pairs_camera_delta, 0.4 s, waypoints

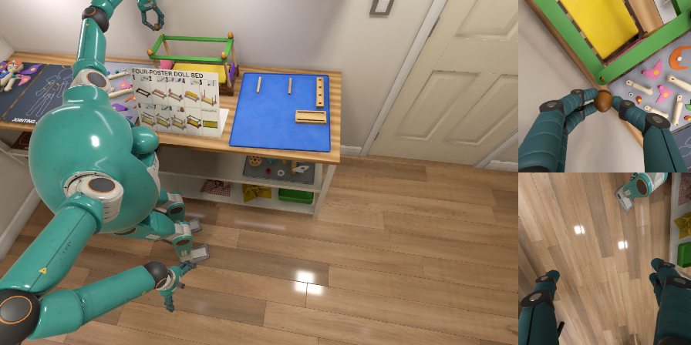R -265 388 904, 6 50 87, 33 -83 45, 126, tips 0 -75 146, 12 74 147, -12 74 147. L -527 -749 1353, 7 51 86, -74 60 -30, 17, tips 0 17 145, 12 -17 146, -12 -17 146. Base. Camera 1024, -5 -51 -86

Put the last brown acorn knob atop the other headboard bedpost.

R: position x=+0 y=+0 z=+0 rotation rx=-0.3 ry=-0.3 rz=-0.7 index index_x=+0 index_y=+0 index_z=+0 middle middle_x=+0 middle_y=+0 middle_z=+0 | L: position x=+9 y=+8 z=-3 rotation rx=+0.2 ry=+0.0 rz=+0.3 grip=-14 thumb thumb_x=+0 thumb_y=-20 thumb_z=-9 index index_x=+0 index_y=+15 index_z=-6 middle middle_x=+0 middle_y=+17 middle_z=-7 | base forward=+0 left=+0 turn_left=+0.0
